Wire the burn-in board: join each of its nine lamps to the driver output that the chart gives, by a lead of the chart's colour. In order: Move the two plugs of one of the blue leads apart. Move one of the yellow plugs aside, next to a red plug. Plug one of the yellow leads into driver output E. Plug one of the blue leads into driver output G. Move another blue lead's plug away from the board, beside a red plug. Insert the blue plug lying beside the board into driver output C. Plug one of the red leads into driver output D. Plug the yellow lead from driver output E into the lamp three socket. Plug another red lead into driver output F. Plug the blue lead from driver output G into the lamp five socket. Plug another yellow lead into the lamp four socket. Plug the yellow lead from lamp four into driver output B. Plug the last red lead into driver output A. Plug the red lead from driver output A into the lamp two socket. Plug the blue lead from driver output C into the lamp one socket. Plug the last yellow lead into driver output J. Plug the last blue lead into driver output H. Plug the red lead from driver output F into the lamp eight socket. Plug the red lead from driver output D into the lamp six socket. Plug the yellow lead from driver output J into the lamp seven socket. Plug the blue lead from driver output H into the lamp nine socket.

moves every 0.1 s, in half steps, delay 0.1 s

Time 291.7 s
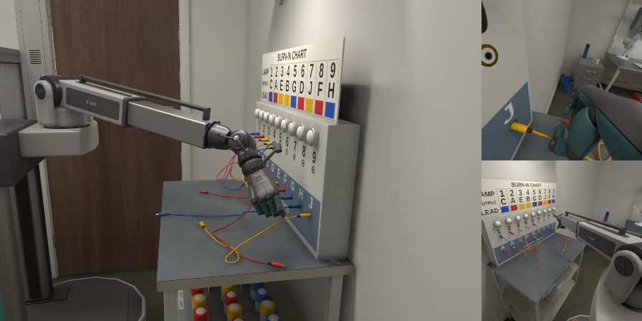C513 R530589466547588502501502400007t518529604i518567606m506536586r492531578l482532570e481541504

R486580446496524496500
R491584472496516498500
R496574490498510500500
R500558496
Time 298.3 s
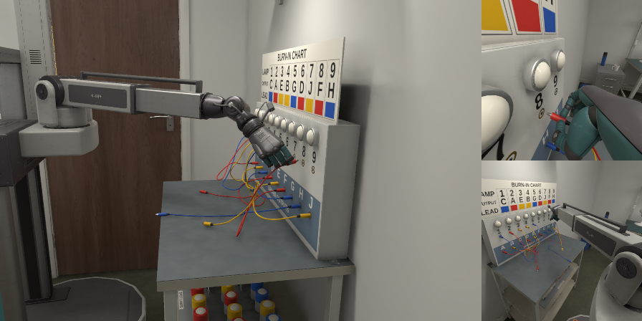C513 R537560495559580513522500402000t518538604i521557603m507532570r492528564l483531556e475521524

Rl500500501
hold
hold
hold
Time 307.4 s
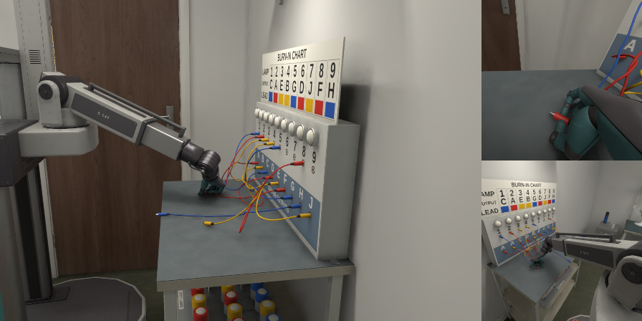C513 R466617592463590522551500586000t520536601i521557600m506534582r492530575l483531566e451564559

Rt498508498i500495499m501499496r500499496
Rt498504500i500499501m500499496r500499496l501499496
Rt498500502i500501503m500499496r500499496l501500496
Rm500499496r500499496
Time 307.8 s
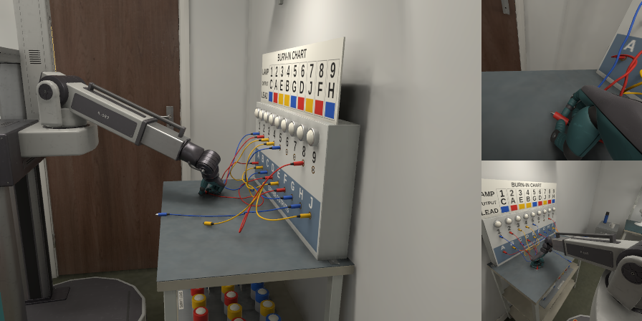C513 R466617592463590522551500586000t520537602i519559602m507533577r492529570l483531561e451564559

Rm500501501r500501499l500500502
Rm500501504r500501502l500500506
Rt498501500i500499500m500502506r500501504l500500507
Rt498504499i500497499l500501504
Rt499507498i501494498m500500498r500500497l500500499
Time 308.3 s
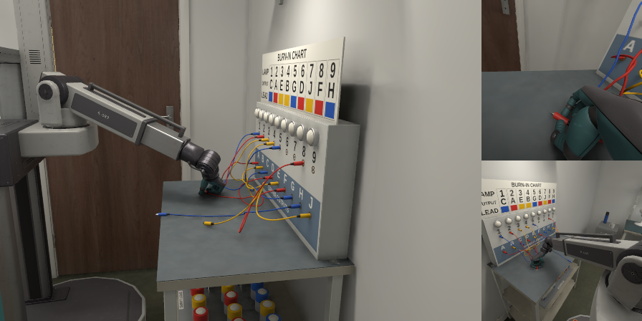C513 R466617592463590522551500586000t520537602i519559603m507534579r492530572l483531563e451564559

Rt499507498i501493498m500499496r500499496l501500497
Rm500499496r500499496l501500496
Rm500499496r500499496l501500496
Rm500499496r500499496
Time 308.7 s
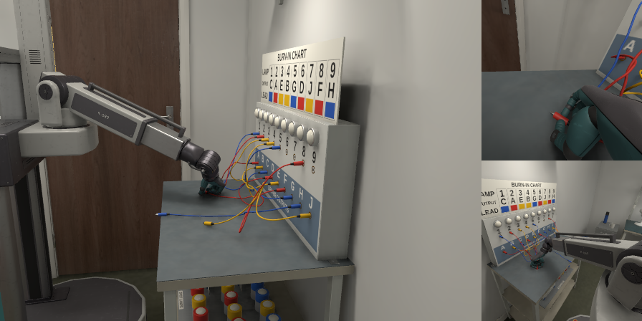C513 R466617592463590522551500586000t520537602i520558602m507533577r492529570l483531561e451564559

Rt499508497m500499496r500499496l500500497
Rm500500496r500500496
R502500500t499509496i501492496
R500496502t499510496
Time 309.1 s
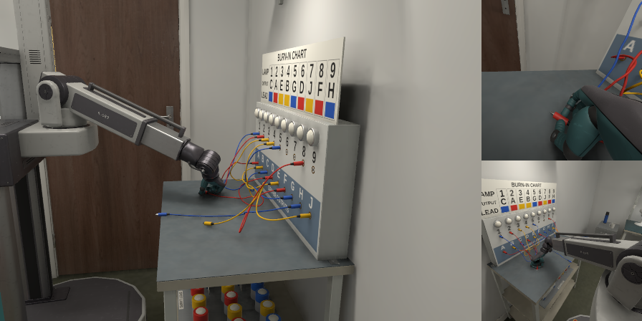C513 R466617592463590522551500586000t520537602i520558603m507533572r492528565l483531557e451564559

R500490502i501491495l501500500
R500478502t500509496i502493496m500500499r499500498
R500474500t500505497i501496498
R500484500t500505498
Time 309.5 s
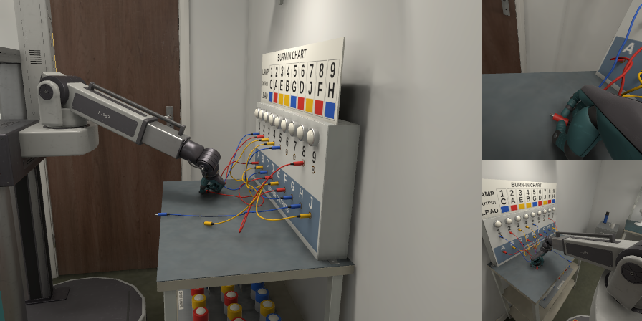C513 R466614592463590522551500586000t518538604i519558603m507533570r492528564l483531557e451561560

hold
Rr500501499
hold
R502494500t501507496i501494497m500500501l501500501
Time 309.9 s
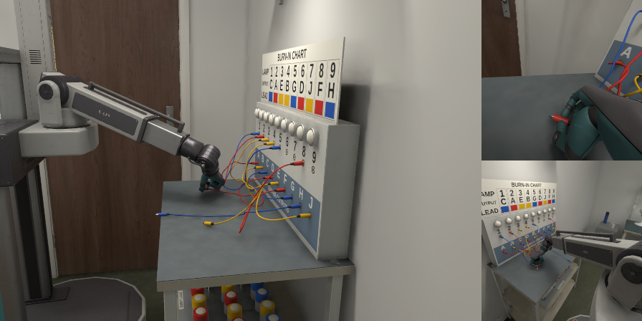C513 R466612592463590522551500586000t517537604i519558603m507533570r492528564l483531556e451559560

R502474494500504500500t501509495i501492496
R503454480500510500500
R507448454502526500500
R512454430502542502500t502510495m500500499
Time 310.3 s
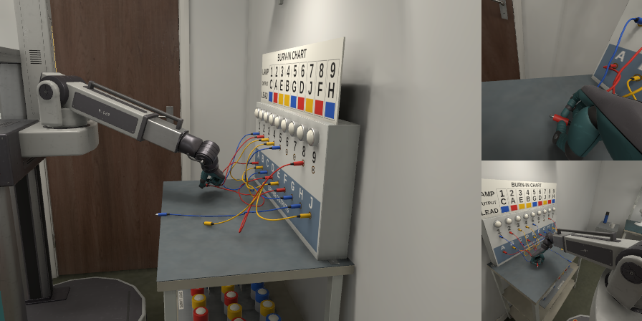C513 R466607590463590523554500584000t517538604i519558603m507533571r492529564l483531556e450555558

R513470408500554502500t502512493i502490494
R515486398500560500500t502514492i502488493
R515496394500564500500t503515490i503487491
R517496395500564500500t503517489i503485490
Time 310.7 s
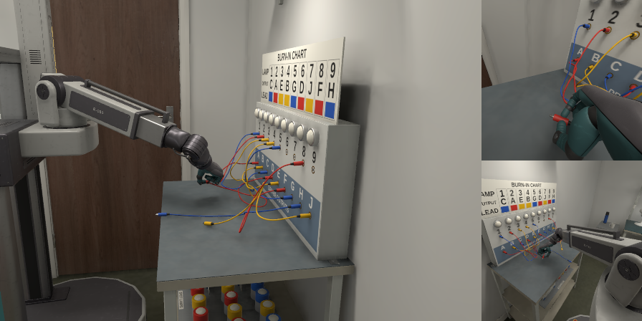C513 R469600573474590536580500560000t517538604i520557603m507533570r492529564l483531556e440549544

R519486401500564500500t504519486i502485488
R523470411500564502500i503485489
R530448423502562502500
R536426437504560500500
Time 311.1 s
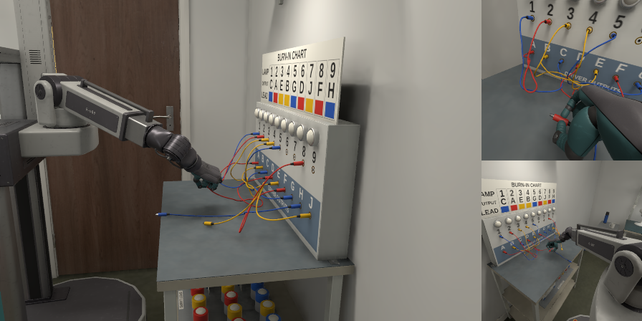C513 R474596552492589545599500517000t517538604i519557603m507533570r492529564l483531556e430546533

R541408455506558498500
R547402469506556498500
R557410474506558498500
R565424474506560496500
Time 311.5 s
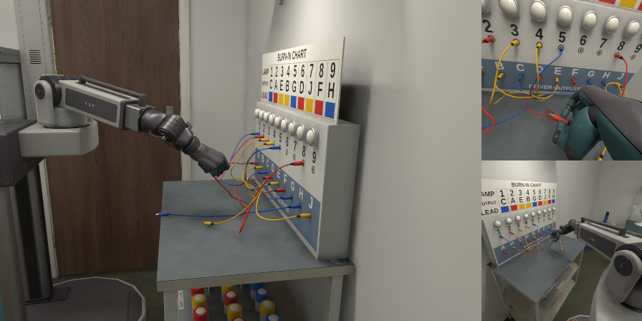C513 R483578541512587548597501475000t517538604i519557603m507533570r492529564l483531556e427532533

R571442478506562496500
R575460480504564496500
R578474482504566494500
R582480484502564494500
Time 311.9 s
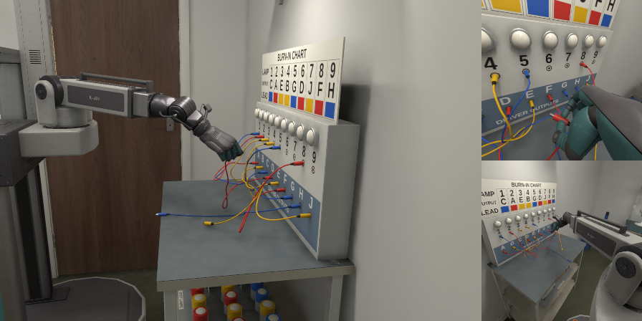C513 R497565536533584542577502436000t517538604i519557603m507533570r492529564l483531556e434522540

R584484486502564494500
R586488488502560492500
R588490493502552490500
R584494500500540492500
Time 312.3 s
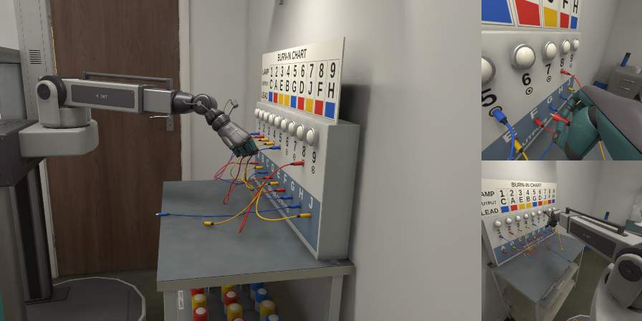C513 R514562531552582525541502409000t518538604i519557603m507533570r492529564l483531556e450521550

R570498504498524496500
R550500507498510498500
R526498505t502519486i503485490
Rt501515490i502489494l501500500
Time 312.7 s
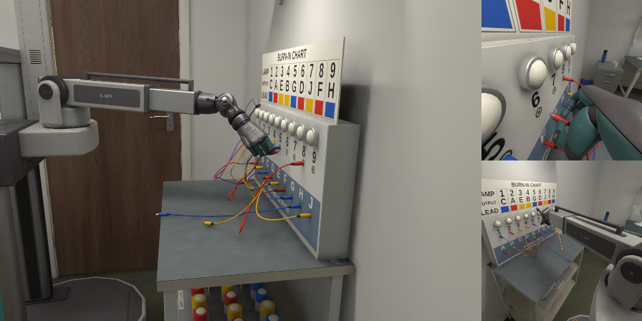C513 R529561531559580514522501402000t518538604i519557603m507533570r492529564l483531556e466521555

Rt501510493i501493496r500500498l500500499
Ri501494496
R502502500l500500501
Rl501500501
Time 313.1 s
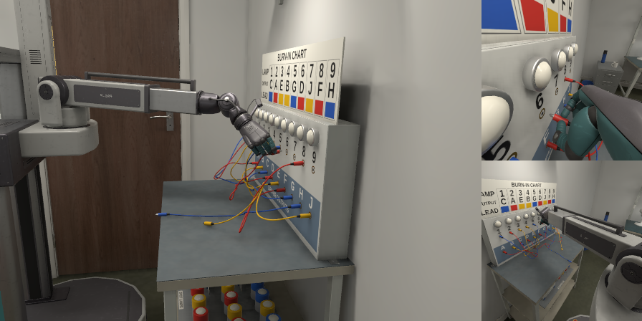C513 R530561531559580513522500402000t517538604i519557603m507533570r492529563l483531556e467521556

hold
hold
R506500502498502508500
R512500504496504516500
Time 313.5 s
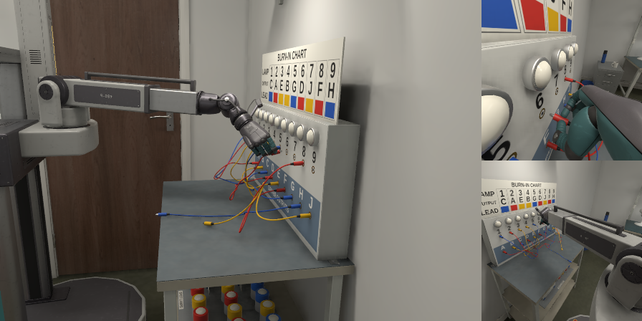C513 R530561531559580513522500402000t517538604i519557603m507533570r493529563l483531556e467521556

R516500506497504520500
R516500506497502520500
R512500504
R510500502498500504500
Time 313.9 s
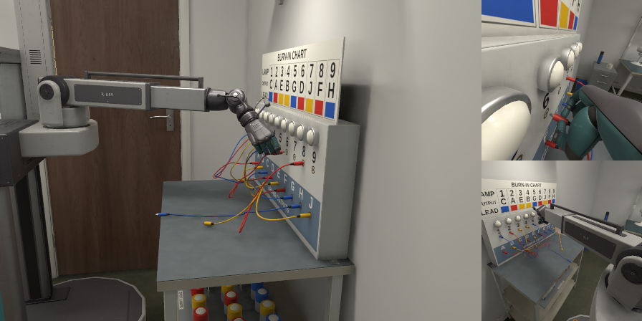C513 R532561532549587510520501402000t517538604i519557603m507533570r493529563l483531556e475518558

R508500502
R506500502
R506500502
R508500502
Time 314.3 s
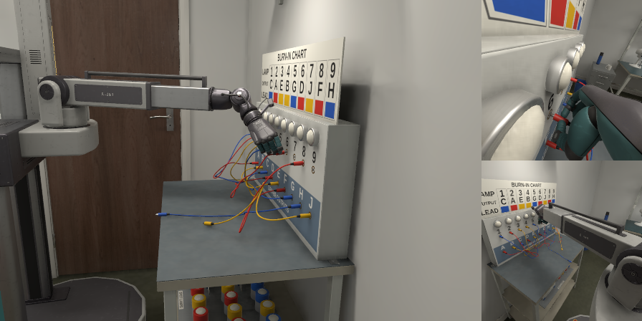C513 R534561532547588510520500402000t517538604i519558603m507533570r493529563l483531556e477518558

Rt501511493i501491496r499500500
Rt502513491i502489494
Rt503515490i503488493
Rt503517488i503486491
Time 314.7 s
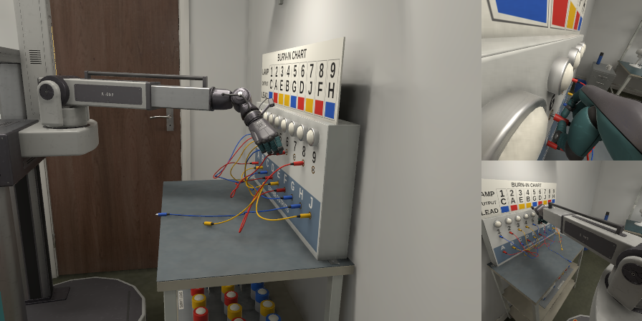C513 R534561532547588509520500402000t517538604i519558603m507533570r492529563l483531556e477518558

R502500500t504519485i504483488
R492500498500500498500t504520484i504483487
R484500496502500494500
R480500495504500488500t502517488i503487491r500500499
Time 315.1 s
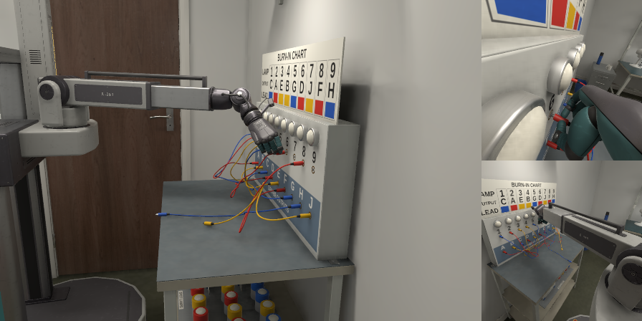C513 R533561532548587510520500402000t517538604i519557603m507533570r492529563l483531556e476518558

R482498495504498484500t501512491i502491494m500499499r500500498l501500500
R488498496504498484500t501510493i502493496r500500499
R494500498502498486500
R498500498
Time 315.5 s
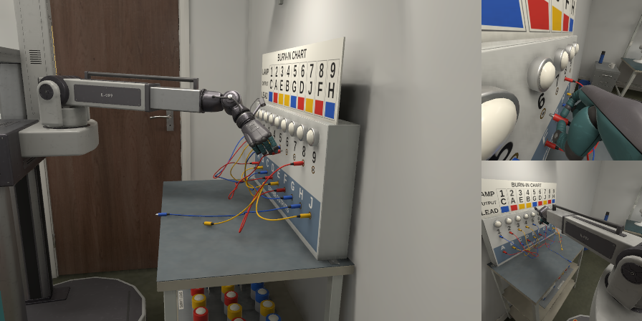C513 R530560531556582512521500402000t517538604i521557603m507532569r492529563l483531556e469520556

hold
hold
Rm500501501l500500501
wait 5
R506504502500504506500
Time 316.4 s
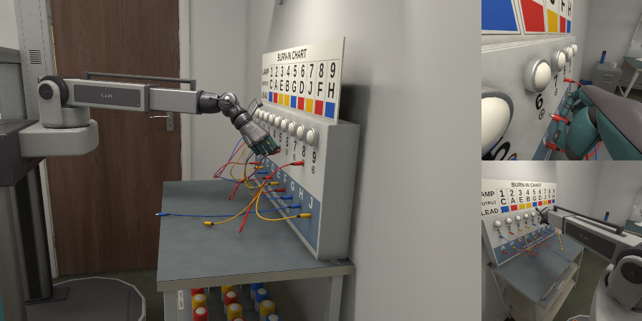C513 R530560531559580512521500402000t517538604i521557603m507533570r492529563l482531556e467521556

R512508504500510512500
R516508506498512514500
R514506504498510514500
R508504504498506508500
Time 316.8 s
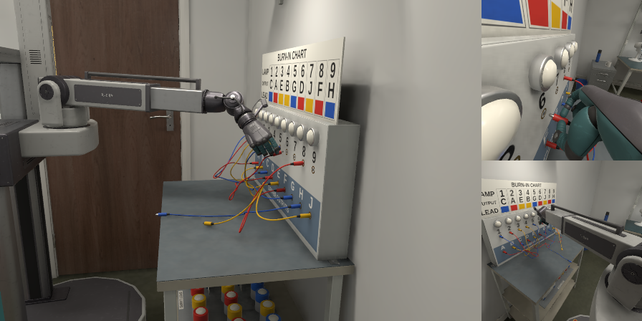C513 R531561532554584509516501401000t517538604i521557603m507533570r492529563l482531556e472520558

R504502502
hold
hold
hold
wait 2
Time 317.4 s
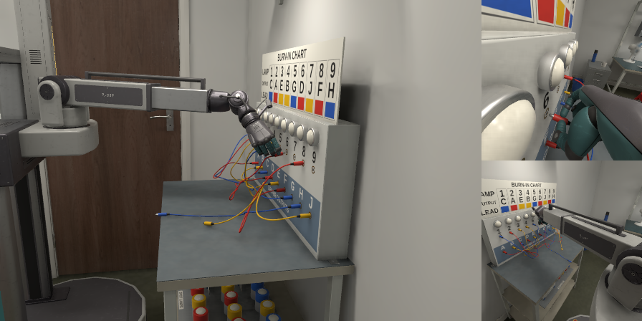C513 R532562532551586507513500401000t517538604i521557603m507533570r492529563l482531556e475520559

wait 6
R502500500
R504498500
R506498500t502510493l501500501
R506500502
R506500502
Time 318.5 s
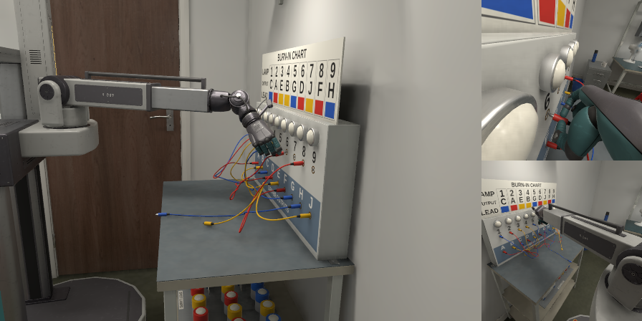C513 R533562532551586507513501401000t518538604i521557603m507533570r492529563l483531556e476520559

R508500502
hold
R506500502
Rt503512492i500490494
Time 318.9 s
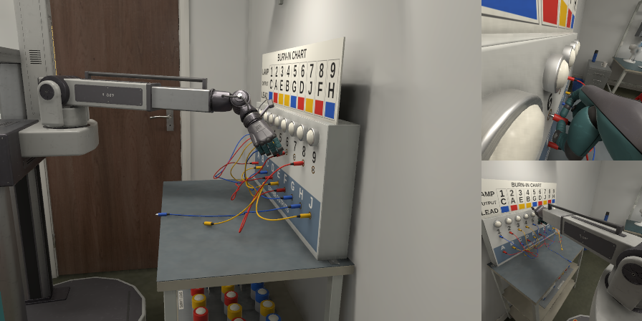C513 R534562532551586507513500401000t518538604i521557604m507533570r492529563l483531556e477520559

R506500500t503511493i500491495
Rt503513491i501490493
Rt503515490i502488492
Rt503517488i502486490
